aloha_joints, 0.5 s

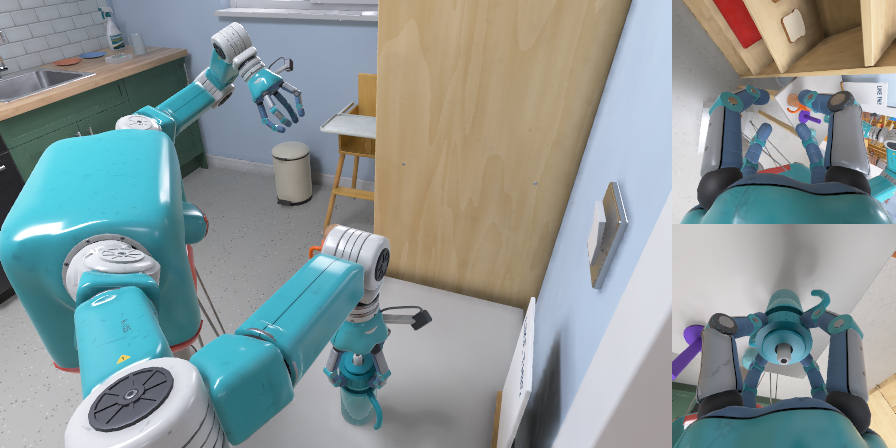R joints 74 100 -66 126 -76 84 22, 350 -393 115, 1 1 -100, -93 -37 -1, 51, tips 0 -32 122, 32 0 122, 0 32 122, -32 0 122. L joints 75 69 -24 127 -83 88 54, 400 181 299, 46 -44 -77, 76 -25 60, 46, tips 0 29 123, 30 0 123, 0 -30 123, -29 0 123. Torso joints 397. Base. Camera 202 -782 657, 25 79 -56, 95 -32 -3
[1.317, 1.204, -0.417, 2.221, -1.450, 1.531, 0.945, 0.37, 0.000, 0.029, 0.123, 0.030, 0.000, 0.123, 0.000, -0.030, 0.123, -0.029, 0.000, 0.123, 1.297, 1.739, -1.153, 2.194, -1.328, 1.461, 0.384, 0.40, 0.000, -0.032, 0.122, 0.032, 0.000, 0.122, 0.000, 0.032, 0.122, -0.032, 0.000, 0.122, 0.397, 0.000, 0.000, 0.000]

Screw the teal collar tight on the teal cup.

[1.318, 1.201, -0.420, 2.220, -1.453, 1.531, 0.945, 0.36, 0.000, 0.029, 0.123, 0.030, 0.000, 0.123, 0.000, -0.030, 0.123, -0.030, 0.000, 0.124, 1.316, 1.736, -1.202, 2.202, -1.344, 1.438, 1.478, 0.29, 0.000, -0.008, 0.112, -0.001, 0.000, 0.106, 0.000, -0.002, 0.105, 0.003, 0.000, 0.105, 0.397, 0.000, 0.000, 0.000]
